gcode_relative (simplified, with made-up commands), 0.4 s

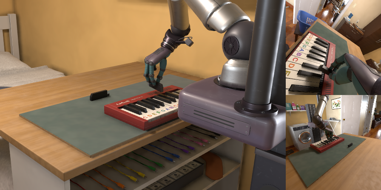R 517 -179 103, 1 0 -100, 28 96 0, 6, tips 14 37 125, 24 57 126, 7 58 125, -10 42 56, -22 42 51. Base. Camera -356 820 496, 65 -69 -32, -72 -69 3

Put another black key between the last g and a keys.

G91 G1 X-35.5 Y-53.2 Z-7.0 A-0.1 B-0.1 C11.0 S0.0
M100 (thumb) 0.6 -1.0 -0.4
M100 (middle) -0.2 -1.2 -0.6
M100 (ring) 0.1 1.2 0.0
